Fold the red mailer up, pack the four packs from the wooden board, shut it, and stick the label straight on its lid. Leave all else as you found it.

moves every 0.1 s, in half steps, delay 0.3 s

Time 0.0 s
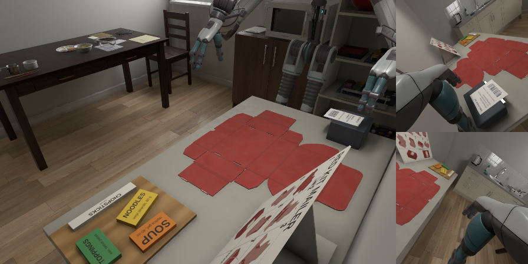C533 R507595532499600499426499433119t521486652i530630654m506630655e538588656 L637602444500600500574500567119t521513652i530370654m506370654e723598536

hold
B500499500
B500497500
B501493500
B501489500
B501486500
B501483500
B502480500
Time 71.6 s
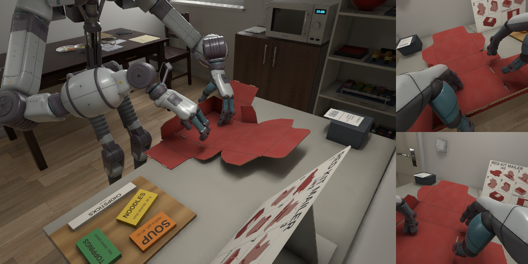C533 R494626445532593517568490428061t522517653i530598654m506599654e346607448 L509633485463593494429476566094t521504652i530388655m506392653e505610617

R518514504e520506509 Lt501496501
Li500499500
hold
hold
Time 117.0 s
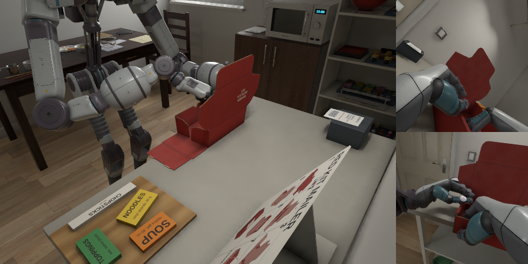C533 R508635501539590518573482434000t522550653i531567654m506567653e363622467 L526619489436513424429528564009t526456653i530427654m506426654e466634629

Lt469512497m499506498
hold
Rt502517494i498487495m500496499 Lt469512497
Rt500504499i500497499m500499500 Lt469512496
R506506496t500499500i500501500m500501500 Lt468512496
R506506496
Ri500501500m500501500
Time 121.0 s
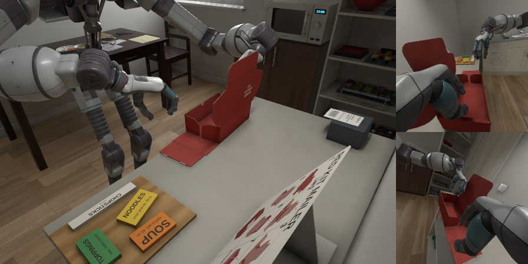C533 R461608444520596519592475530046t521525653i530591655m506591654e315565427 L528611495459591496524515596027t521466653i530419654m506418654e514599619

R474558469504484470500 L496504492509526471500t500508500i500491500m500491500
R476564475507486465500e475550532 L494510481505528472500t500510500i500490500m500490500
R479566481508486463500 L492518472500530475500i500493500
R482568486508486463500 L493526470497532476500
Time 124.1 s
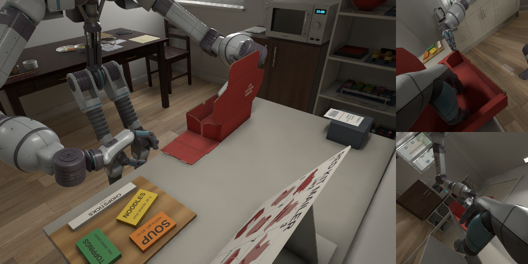C533 R450641431561571536548431554046t521525653i530591655m506591654e312595445 L526636487505600506570492571053t521479653i530407654m506405654e516597604

L426490482501488498500i500504499m500501500
L421500485500488500500i500507499m500502499e485516499
L430502490500490500500
L444504505
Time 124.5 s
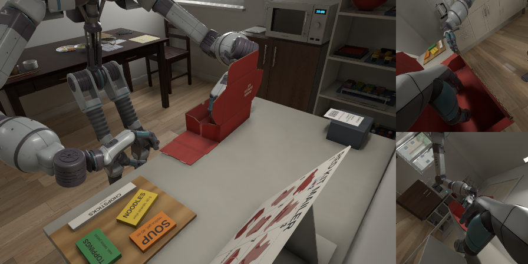C533 R451641431561571536548431554046t521525653i530591655m506591654e312595445 L517633484506599508566490575059t521479653i530398655m506403655e516598603

L455504515499498502500
L465502522
L493488515
L534466500
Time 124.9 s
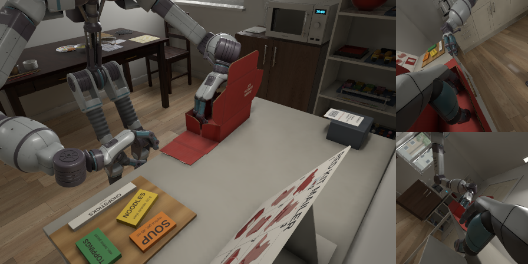C533 R451641431561571536549431554046t521525653i530591655m506591654e312595445 L504633483507599509561489578055t521480653i530404654m506405654e513601604

L560440490503502499500
L559422492
L550416502503502499500
L548416514503502499500
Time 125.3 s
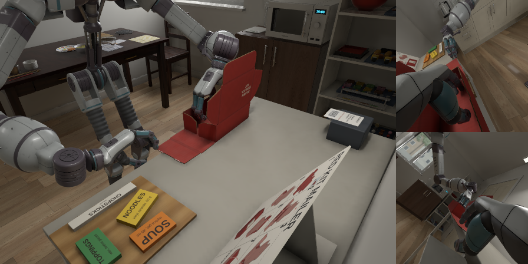C533 R450641431561571536548431554046t521525653i530591655m506591654e312595445 L505628485506599508561490578055t521480653i530405654m506405654e513600606

L555434531
L566462549503502499500
L574490564
L576500569503502499500
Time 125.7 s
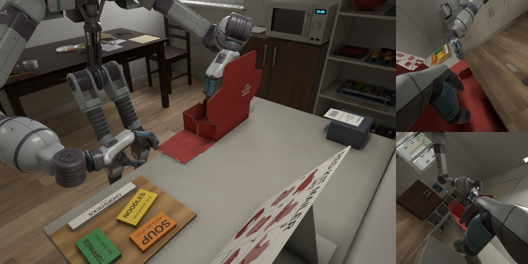C533 R450641431561571536548431554046t521525653i530591655m506591654e313595445 L516611486508599509562488577055t521480653i530405654m506405654e520592602

L557502557
L529502528
hold
hold
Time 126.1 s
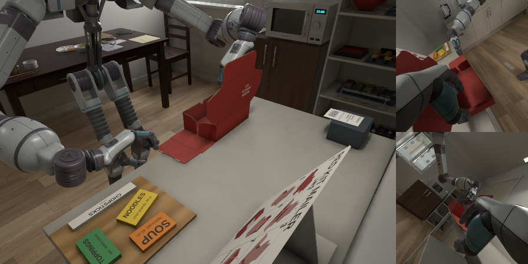C533 R451641431561571536549431554046t521525653i530591655m506591654e312595445 L531608499509599510563486576055t521480653i530405654m506405654e524586611

hold
hold
hold
L501500503
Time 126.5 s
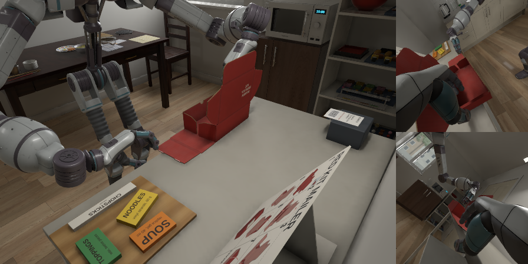C533 R450641431561571536549431554046t521525653i530591655m506591654e312595445 L533608500509599511563486576055t521480653i530405654m506405654e524586614

hold
hold
L500502500
hold
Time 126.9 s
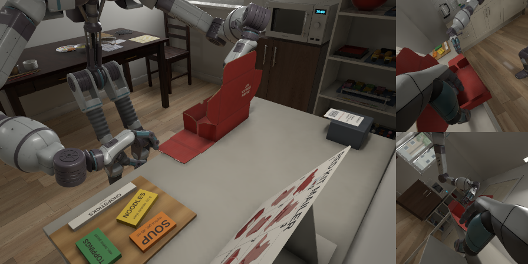C533 R451641431561571536549431554046t521525653i530591655m506591654e312595445 L533608501509599511563486576055t521480653i530405654m506405654e524585614

R501500503 L501506498
R511500510 L502530492
R521500519500498500500 L502556486500502500500
R527502526 L503572484
R527500526500498500500 L504572487
R527500528500498500500e515504499 L499574489
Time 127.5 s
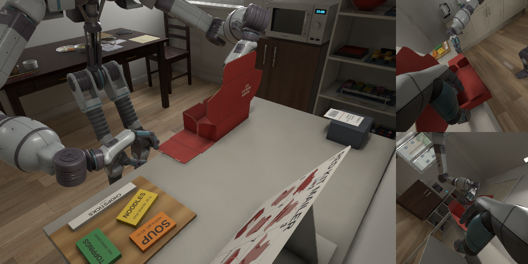C533 R451641432561571536549431554046t521525653i530591655m506591654e313595445 L533610500509599511563486576055t521480653i530405654m506405654e524586614

R525498527500498500500e516502497 L496572492498502499500
R525498525500498500500e515504499 L492554493497506501500
R525500525 L491536495496510505500
R527500526500498500500 L493528496
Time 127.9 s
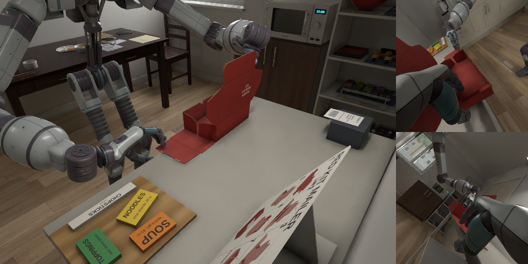C533 R457641437560571537548431554046t521525653i530591655m506591654e316597445 L534625497508599511564486576055t521480653i530405654m506405654e520591613

R525494525 L499526497
R517462518 L498528499
R508428509e488472479 L500528500
R506408506e486462472 L499528502
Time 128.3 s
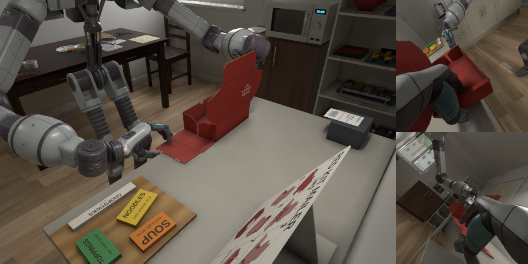C533 R462641442560571538547431555046t521525653i530591655m506591654e319599445 L532634496507599509568489573055t521480653i530405654m506405654e518595612

R515410513e491466476
R524412523t501500501e500474479 L503526503503500497500i500496502m500498501
R532416531e509478480 Li500495502m500497502
R539424542e517484480 Li500494502m500496502
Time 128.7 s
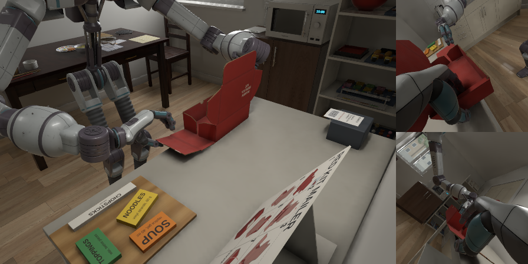C533 R464628445560571538547431555046t521525653i530591655m506591654e318594442 L532636495506600507568491573052t521480653i530408653m506407654e517596612

R545430548t500502500e526488483 Li500493502
R554444555e536494486 Li500493502m500496501
R557452558t500503499e542498488 Li500492502
R561466564e549504491 Li500491501m500496501
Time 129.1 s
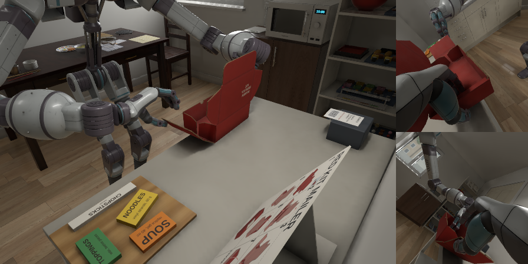C533 R470611452559571538547431555048t522523654i530591655m506591654e320589438 L532636495505600506568492573052t521479653i530408654m506407654e517596612

R562478567t500503499e552508494 Lm500496501
R562494569 Li501490501
R559510565
R553530557500500500500 Li501490501
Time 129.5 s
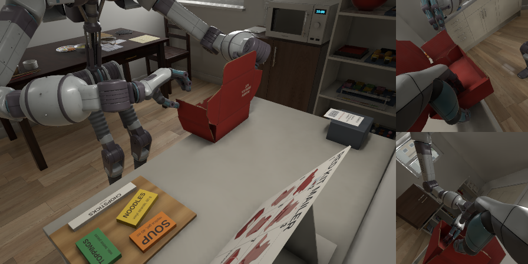C533 R480601464559571538547431555047t522524653i530591655m506591654e328589436 L532636495505600506568492573053t521479653i530408655m506405654e517596612

R547542549 Li500489501
R533536534e527520513
R515520513e511508506
R491488482e488488492 Li500488501
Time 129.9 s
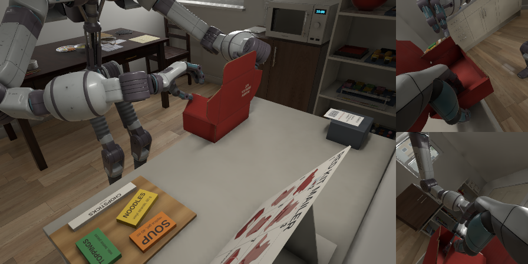C533 R492603478559571538547431555047t521524653i530591655m506591654e339593437 L532636495505600506568492573053t521479653i530407654m506404654e517596612

R471466459t500500501e469478486
R457462440t500498501e454472485
R445482430e446478493 Lm499498502
R437506421t500498500e439486501 Li500488502m499499502
